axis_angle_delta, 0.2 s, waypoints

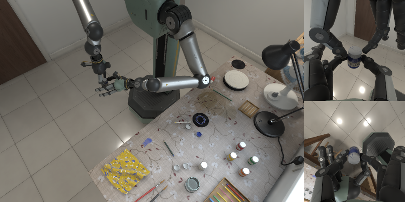R 501 96 165, -1 0 -100, -67 -75 1, 36, tips 0 -28 145, 23 98 133, 0 26 147, -23 102 129. L 499 101 139, 48 -83 -30, -87 -50 0, 27, tips 0 23 144, 23 -78 145, 0 -21 146, -23 -78 145. Camera 753 789 965, -37 -41 -83, -74 67 0

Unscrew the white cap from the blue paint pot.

right position: 0.0 0.0 0.0; rotation: 0.02 0.01 1.00 0.1; gripper: 2.3; thumb: 0.0 0.8 0.0; index: 0.0 0.4 -0.3; middle: 0.0 -0.9 0.0; ring: 0.0 0.0 0.0
left position: 0.0 0.0 0.0; gripper: 1.2; thumb: 0.0 -2.7 -1.2; index: 0.0 0.0 0.0; middle: 0.0 3.9 -2.0; ring: 0.0 -0.1 0.0
